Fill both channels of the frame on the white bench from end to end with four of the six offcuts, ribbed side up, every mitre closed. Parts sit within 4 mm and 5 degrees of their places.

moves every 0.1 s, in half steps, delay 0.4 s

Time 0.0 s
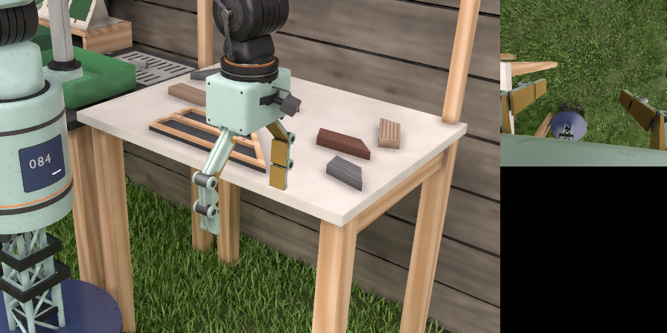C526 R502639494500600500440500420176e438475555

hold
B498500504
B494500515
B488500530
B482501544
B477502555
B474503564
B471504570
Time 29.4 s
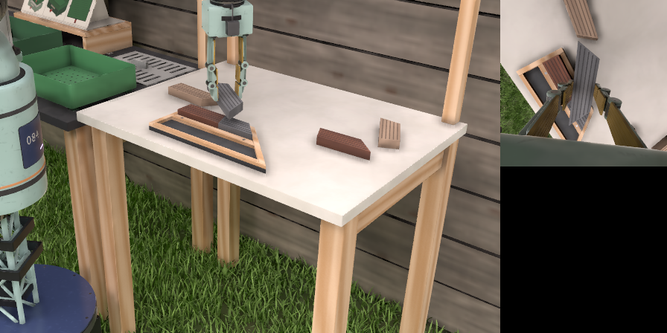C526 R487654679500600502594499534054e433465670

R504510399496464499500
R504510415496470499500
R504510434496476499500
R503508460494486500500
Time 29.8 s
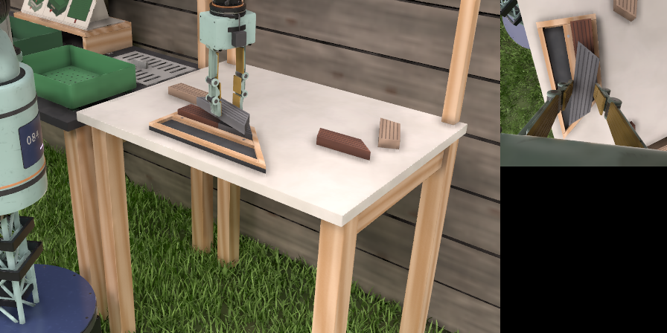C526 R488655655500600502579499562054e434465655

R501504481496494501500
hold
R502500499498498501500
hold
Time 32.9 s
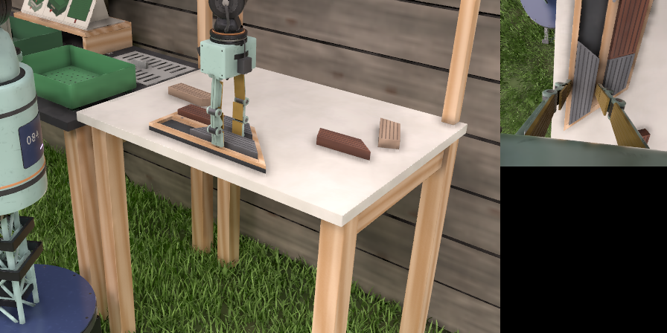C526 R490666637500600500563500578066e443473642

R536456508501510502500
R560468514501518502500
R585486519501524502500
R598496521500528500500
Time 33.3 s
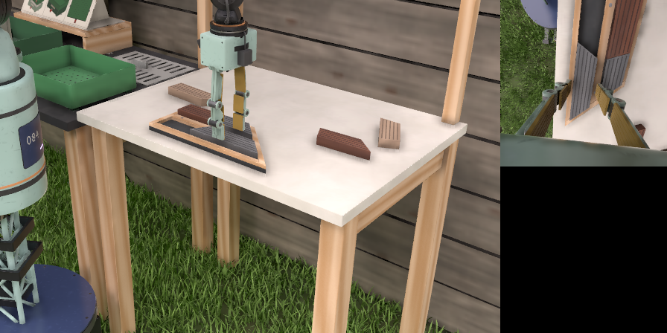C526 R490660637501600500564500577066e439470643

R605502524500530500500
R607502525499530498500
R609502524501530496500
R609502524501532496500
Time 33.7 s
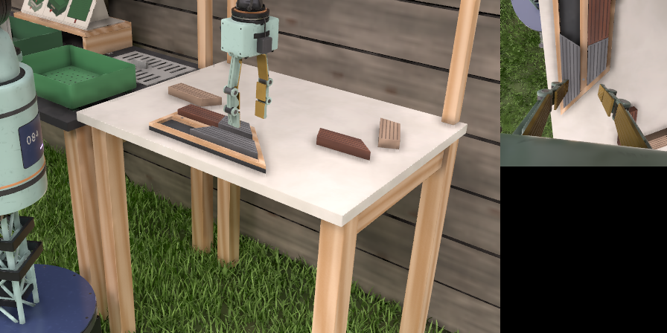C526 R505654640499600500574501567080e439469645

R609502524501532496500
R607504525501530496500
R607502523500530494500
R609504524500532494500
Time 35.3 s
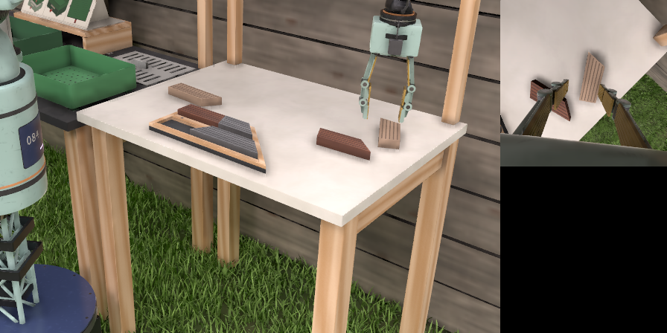C526 R593659660497600500599503483080e484530657

hold
hold
hold
hold
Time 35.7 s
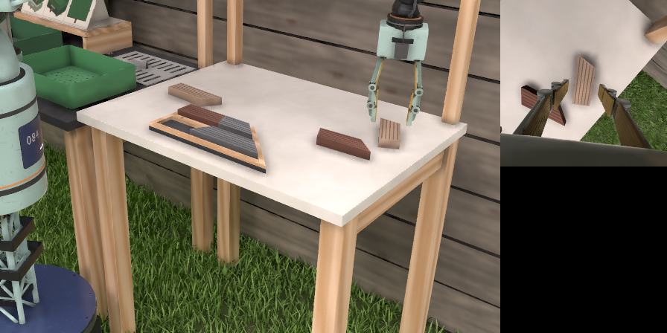C526 R598661661499600500598501480080e487538658

hold
R502508501
R502518501
R501530502
R500534500
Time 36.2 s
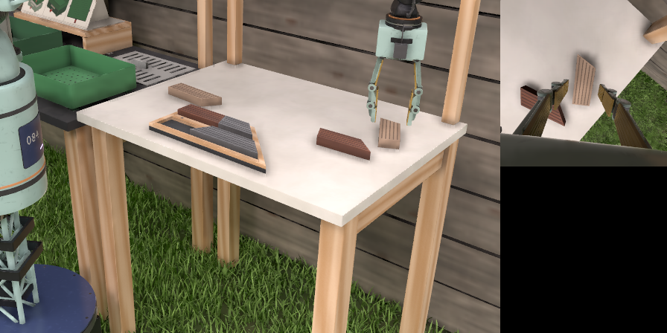C526 R598661661500600500598500479080e487536658

R500528500
R500520500
R500510500
hold
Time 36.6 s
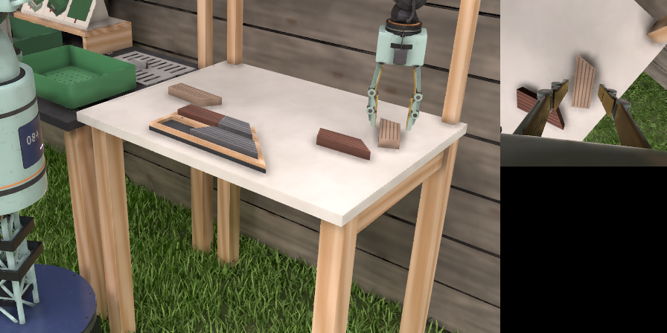C526 R598665661500600500598500480080e487539658

hold
R500500500500500500460
R500500500500500500460
R500500500500500500460
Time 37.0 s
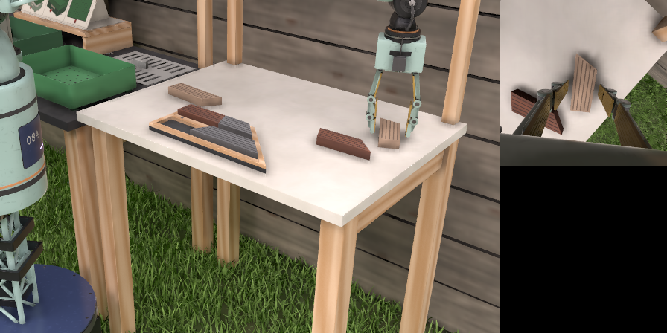C526 R598669661500600500598500480080e488541658

R500500500500500500460
R500500500500500500460
R500500500500500500490
R500500500500500500490
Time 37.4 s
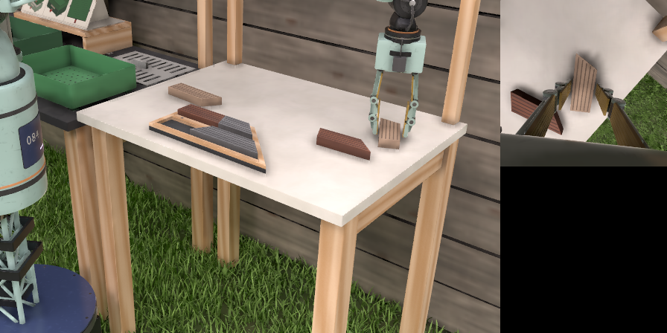C526 R598669661500600500598500480059e488541658

R500500500500500500490
hold
hold
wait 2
R500484500
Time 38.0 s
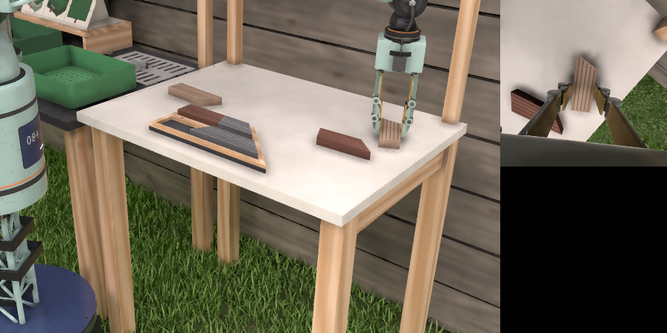C526 R598669661500600500598500480054e488541658

R498468501
R492444500500502500500
R484434501500508500500
R459440502501518502500
R435458500501526502500
R410478499501536502500
R394488500501542502500
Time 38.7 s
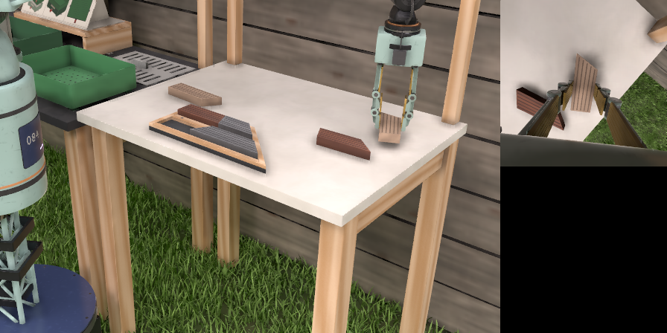C526 R597663661500600500598499479054e487536658

R388496502499546504500
R386496502500546506500
R388498502500546508500
R387498500502546508500
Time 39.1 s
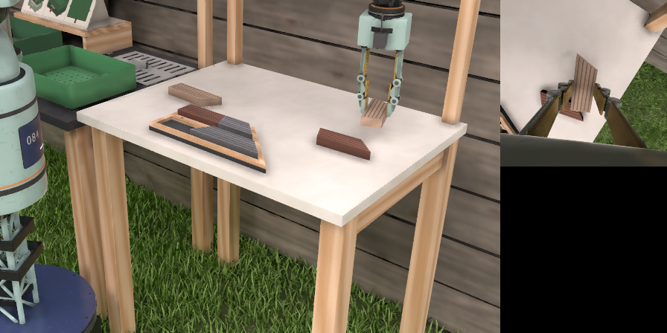C526 R584654661502600500592498460054e477516658

R387498500502548506500
R387496500500548506500
R387498500500546506500
R387500500500546506500
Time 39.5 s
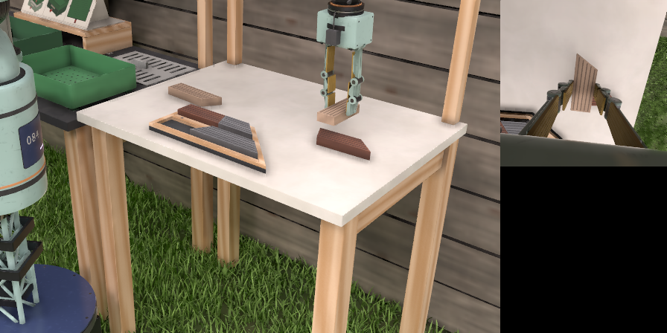C526 R560654662503600500573498431054e465496659

R387498500502548506500
R387498500502548506500
R387500500500546506500
R390500501500546506500
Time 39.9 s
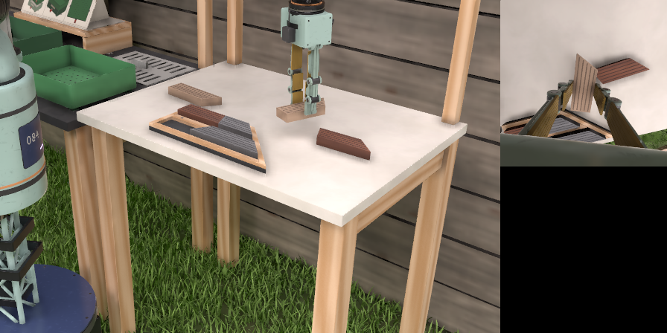C526 R535654662503600500544499410054e453482659

R390498501500546506500
R387500500502546506500
R387504500502546506500
R390506501502546506500
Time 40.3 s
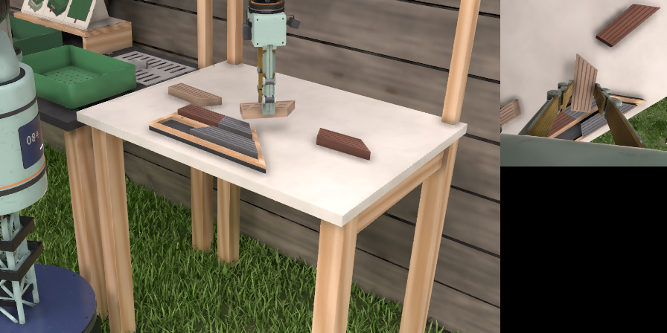C526 R511654662503600500509500400054e442471659

R390508501500546506500
R394510500500544506500
R411512501502536506500
R432512501502528506500
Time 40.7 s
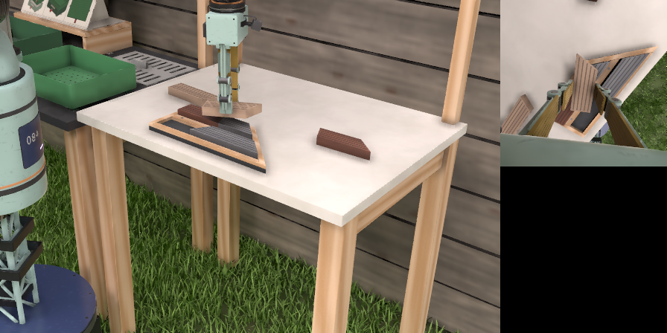C526 R486654662503600500474501403054e432463659

R458508500499518504500
R481504499499508504500
hold
R502500499501500502500
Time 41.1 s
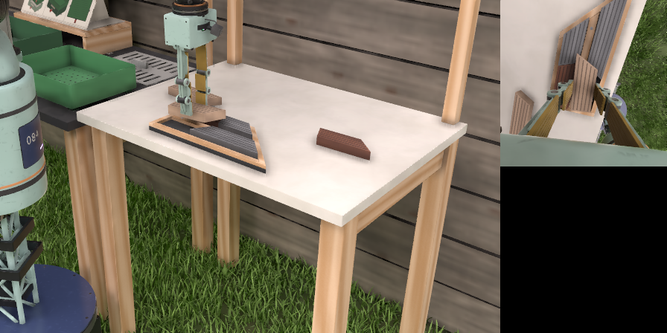C526 R464656662502600500445501417054e426459660

hold
hold
hold
hold
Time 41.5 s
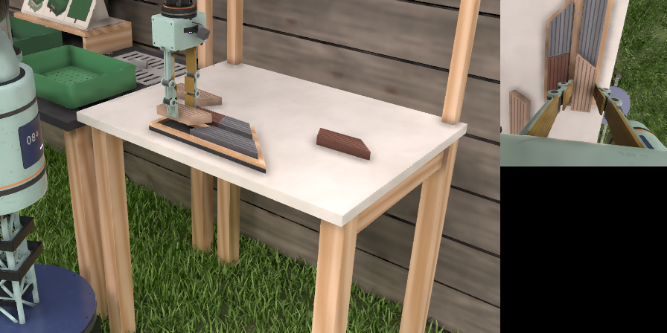C526 R458658662500600500438500422054e426459660

hold
R498504501
R498512501
R498518501
R500522500
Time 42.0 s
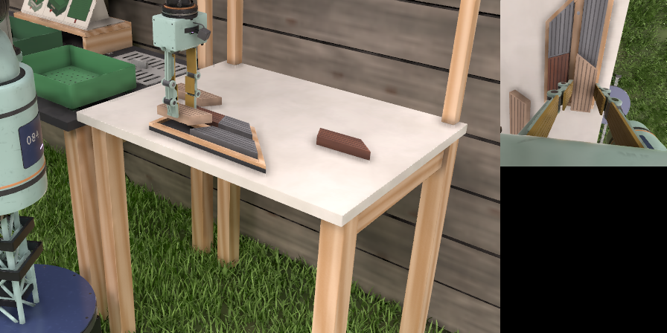C526 R458658662500600500438500422054e427459660

R500520500
R500516500
R500512500
R500512500
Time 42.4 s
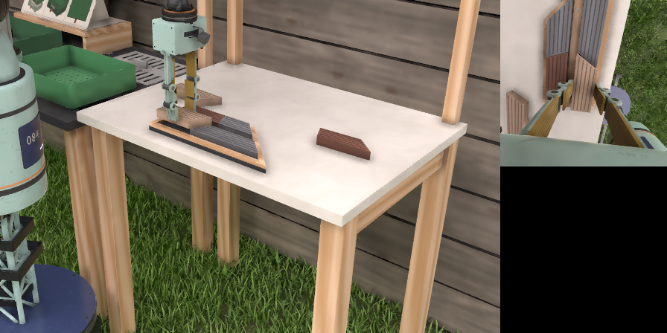C526 R458661662500600500438500422054e429461660

R499512498
R501508498
R502504499
hold
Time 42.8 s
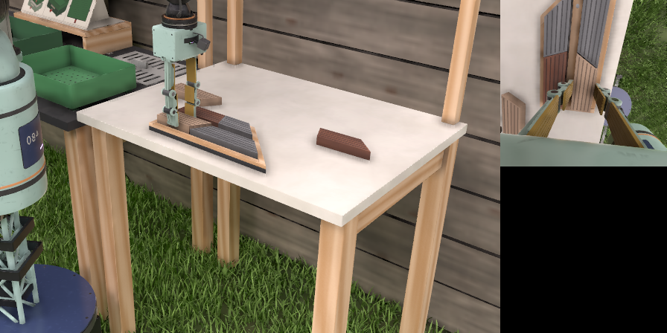C526 R458664662500600500438500422054e433464661

hold
R500502500500500500512
hold
hold
hold
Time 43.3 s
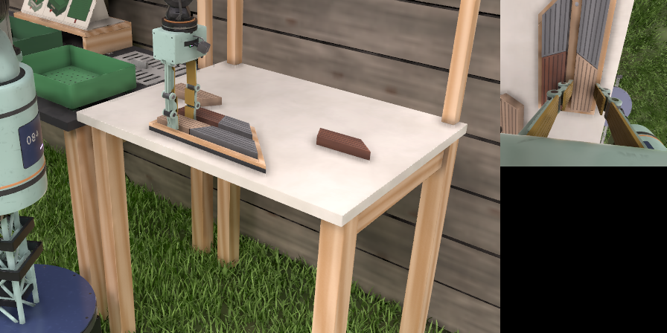C526 R458666662500600500438500422054e435465660

hold
hold
R500498500
R500494500
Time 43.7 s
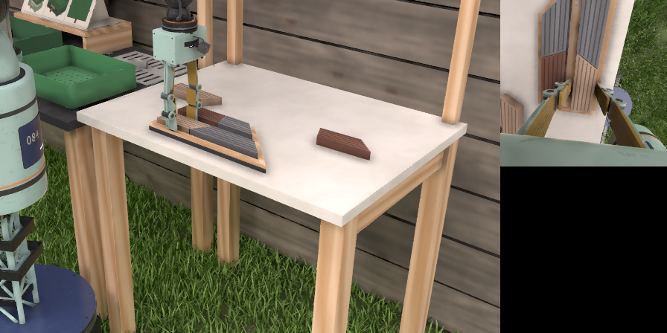C526 R458666662500600500438500422066e435466660

R500484500
R500468500
R500448500500500500540
R500430500500500500540
R500420500500500500540
R500416500500500500540
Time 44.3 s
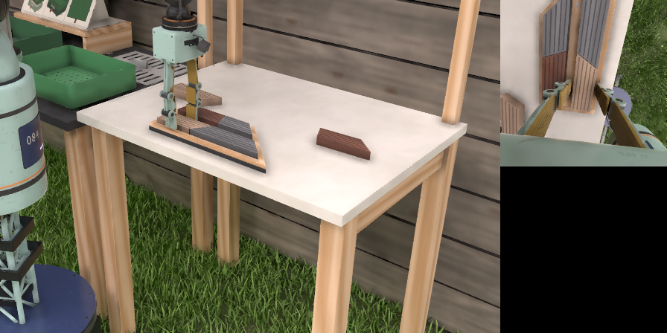C526 R458665662500600500438500422066e434464660

R500426500501502502540
R498442501501502502528
R500462500
R500478500
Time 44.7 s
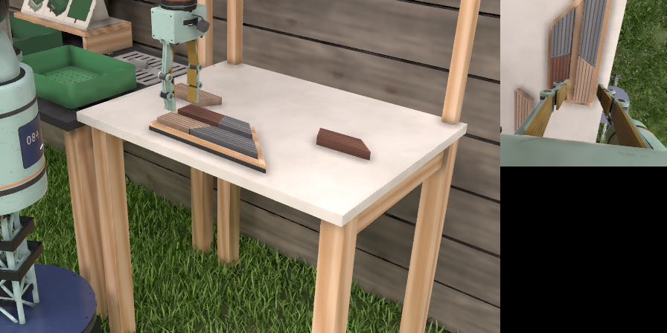C526 R458650662501600500438501422081e419454659

hold
hold
R500500500
hold
